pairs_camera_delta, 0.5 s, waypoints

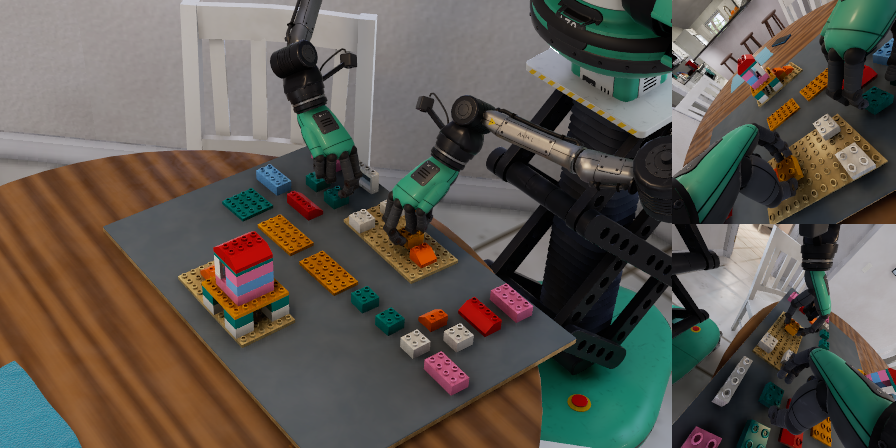R 1 -74 1881, -1 78 62, 58 51 -64, 40, tips 15 19 124, 24 75 125, 7 75 125, -10 40 66, -21 39 60. L 120 11 1783, -1 78 62, 83 -34 44, 28, tips 15 -25 124, 24 -67 126, 7 -68 125, -10 -41 59, -21 -40 53. Base. Camera 1162, 1 -79 -62

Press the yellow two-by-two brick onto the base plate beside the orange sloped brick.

R: position x=+0 y=+0 z=+0 grip=-1 thumb thumb_x=-1 thumb_y=+0 thumb_z=+0 middle middle_x=-1 middle_y=-1 middle_z=+0 ring ring_x=+0 ring_y=+0 ring_z=+0 little little_x=+0 little_y=+1 little_z=-1 | L: position x=+2 y=+10 z=+0 grip=-15 thumb thumb_x=+1 thumb_y=-11 thumb_z=-2 index index_x=-1 index_y=+7 index_z=-1 middle middle_x=-1 middle_y=+6 middle_z=-2 ring ring_x=+0 ring_y=-1 ring_z=-2 little little_x=+0 little_y=-1 little_z=-1 | base forward=+0 left=+1 turn_left=+0.0
